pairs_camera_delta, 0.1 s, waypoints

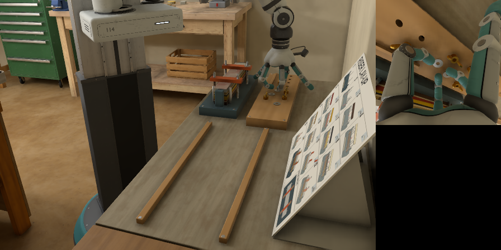R 327 -136 1335, 5 90 44, -62 37 -69, 34, tips 0 -25 132, 109 -35 133, 15 20 133, -14 20 133, -111 -36 131. Camera 491, -5 -90 -44

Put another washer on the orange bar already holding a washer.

position x=+1 y=+9 z=+5 grip=+1 thumb thumb_x=+0 thumb_y=-1 thumb_z=+0 index index_x=+4 index_y=-1 index_z=-4 middle middle_x=+0 middle_y=+0 middle_z=+0 ring ring_x=+0 ring_y=+0 ring_z=+0 little little_x=-3 little_y=-1 little_z=-3
